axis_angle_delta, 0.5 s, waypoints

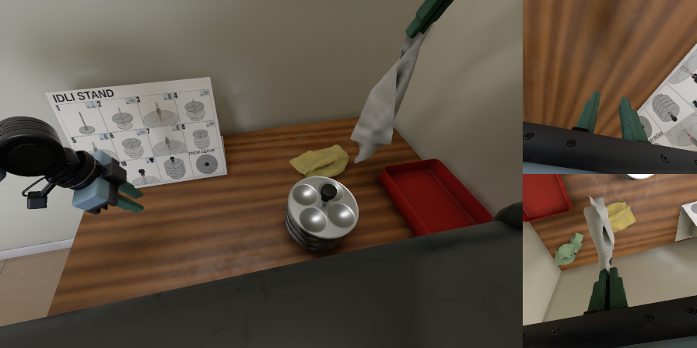R 521 -373 425, 25 7 -97, 0 100 7, 2. L 441 226 145, 5 -26 -97, 99 16 1, 29. Base. Camera 155 -15 564, 58 -12 -80, -20 -98 0

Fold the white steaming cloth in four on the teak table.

right position: 3.5 8.5 0.4; rotation: 1.00 -0.04 0.00 1.9; gripper: 0.6
left position: 0.0 0.0 -0.1; rotation: -0.11 0.99 0.00 0.1
base: 0.0 0.0 0.0
